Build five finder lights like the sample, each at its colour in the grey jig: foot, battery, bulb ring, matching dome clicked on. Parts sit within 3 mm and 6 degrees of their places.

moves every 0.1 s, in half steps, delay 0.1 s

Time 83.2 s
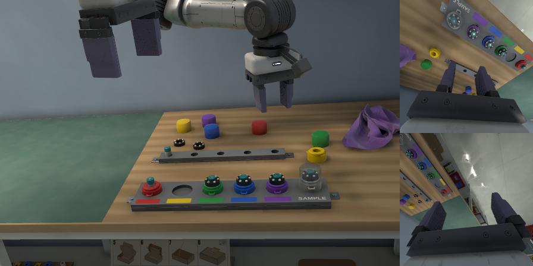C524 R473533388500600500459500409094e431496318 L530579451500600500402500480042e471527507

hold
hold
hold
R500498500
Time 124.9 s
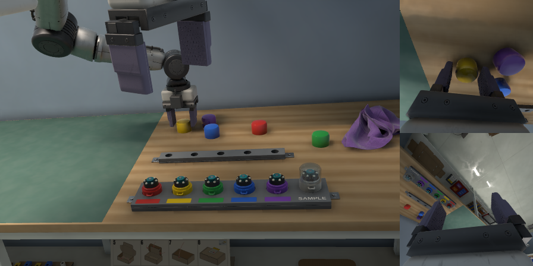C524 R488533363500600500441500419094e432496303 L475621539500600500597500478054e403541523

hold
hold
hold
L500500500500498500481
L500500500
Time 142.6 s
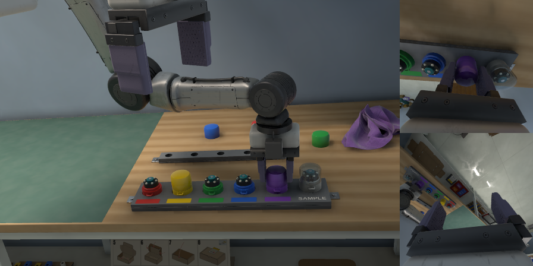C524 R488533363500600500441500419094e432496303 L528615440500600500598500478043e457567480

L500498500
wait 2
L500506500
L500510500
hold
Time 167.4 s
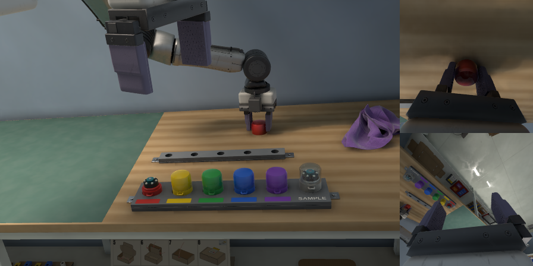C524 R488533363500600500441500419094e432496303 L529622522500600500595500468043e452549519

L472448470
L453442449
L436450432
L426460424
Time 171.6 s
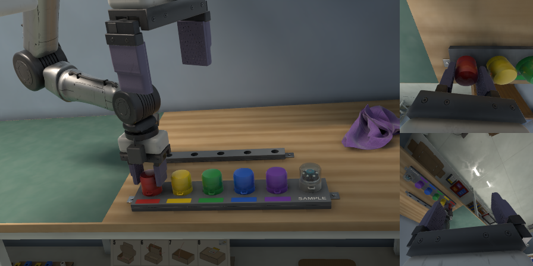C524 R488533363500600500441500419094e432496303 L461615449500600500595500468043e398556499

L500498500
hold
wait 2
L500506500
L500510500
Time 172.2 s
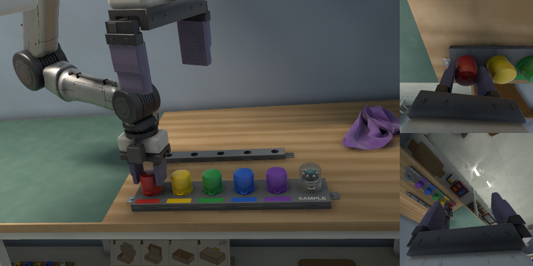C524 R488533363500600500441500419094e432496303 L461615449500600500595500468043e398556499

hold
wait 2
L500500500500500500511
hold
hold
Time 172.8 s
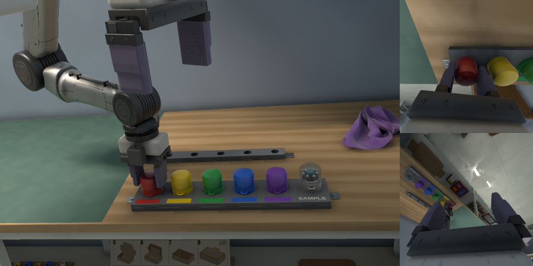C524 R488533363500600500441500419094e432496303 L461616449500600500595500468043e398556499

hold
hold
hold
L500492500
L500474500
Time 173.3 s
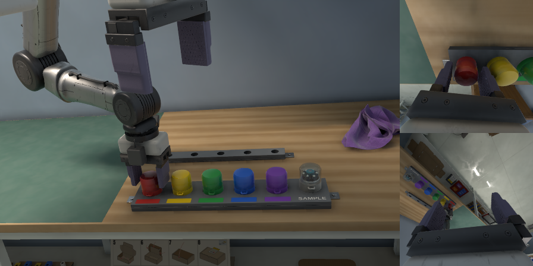C524 R488533363500600500441500419094e432496303 L461616449500600500595500468054e398556499

L500456504
L501442510e499492518
L503440520
L504446530
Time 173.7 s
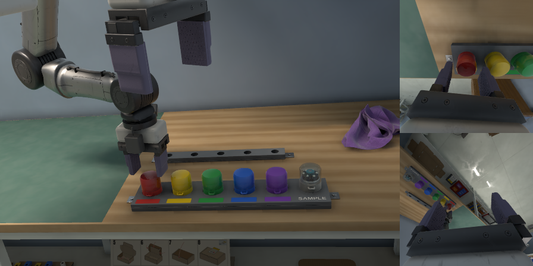C524 R488533363500600500441500419094e432496303 L461606450500600500595500468054e397555502

L504462528
L503478518
L502490506
hold
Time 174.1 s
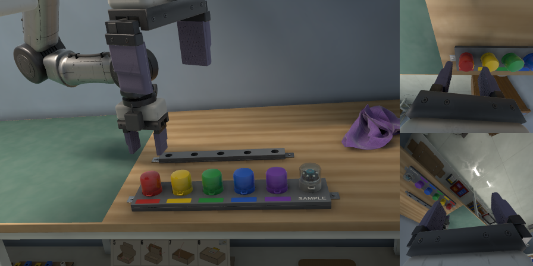C524 R488533363500600500441500419094e432496303 L461599455500600500595500468054e397553505

L500500500
hold
hold
hold
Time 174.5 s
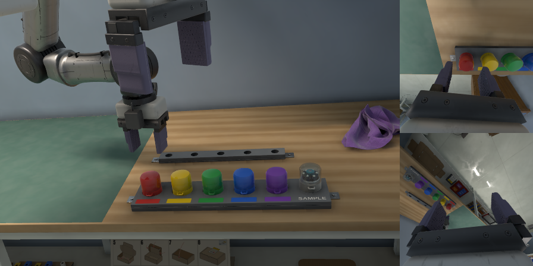C524 R488533363500600500441500419094e432496303 L461599455500600500595500468054e397553505

hold
hold
hold
hold
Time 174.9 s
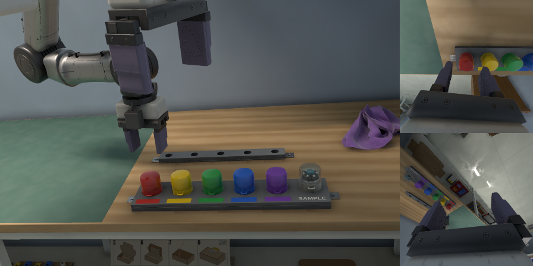C524 R488533363500600500441500419094e432496303 L461599455500600500595500468054e397553505

done
